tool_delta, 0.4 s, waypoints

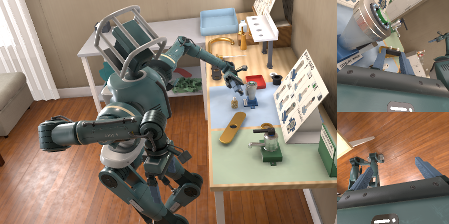R -104 696 678, 0 100 0, -34 0 -94, 110. L 247 926 1507, 12 18 -98, -66 -72 -21, 35. Base. Camera 1023, -7 55 83, 99 13 0

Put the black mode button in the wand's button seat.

R500500500 L495476478484505434489 B500500500
